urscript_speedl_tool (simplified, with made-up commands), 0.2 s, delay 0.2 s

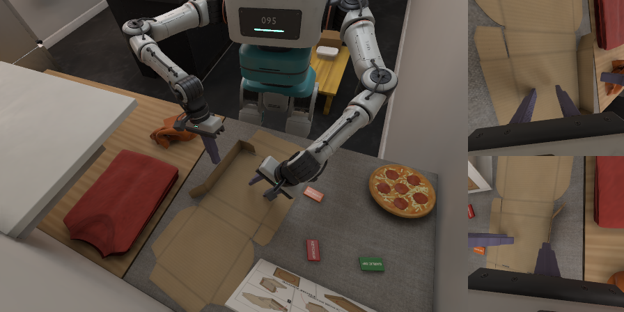R -139 682 481, 13 96 -25, -80 25 55, 0. L 2 740 397, -41 87 27, -72 -50 48, 51. Base. Camera 770, -9 81 58, 99 11 0

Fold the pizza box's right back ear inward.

right: speedl(in_tool([0.179, 0.088, 0.042, 0.25, 0.22, 0.05]), a=5)
right: rq_move(255)
left: speedl(in_tool([0.000, 0.000, 0.000, 0.00, 0.00, 0.00]), a=5)
left: rq_move(151)
set_base([0.000, 0.000, 0.00])
